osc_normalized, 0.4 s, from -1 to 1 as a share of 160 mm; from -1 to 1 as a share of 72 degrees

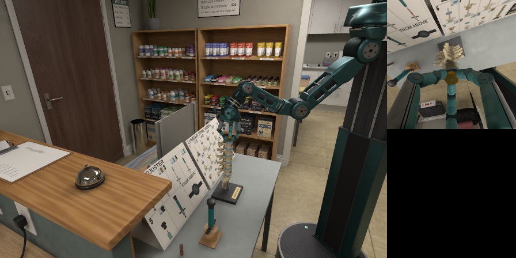R 588 -206 327, 0 0 -100, -99 14 0, 22, tips 0 -20 151, 16 9 151, -17 10 151. Base. Camera 1144 652 780, -37 -85 -37, -91 40 -3

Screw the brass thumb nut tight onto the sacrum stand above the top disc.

[-0.004, -0.004, 0.000, 0.001, 0.006, 0.524, 0.68, 0.000, -0.032, 0.013, 0.044, 0.025, 0.019, -0.038, 0.019, 0.016, 0.000, 0.000, 0.000]
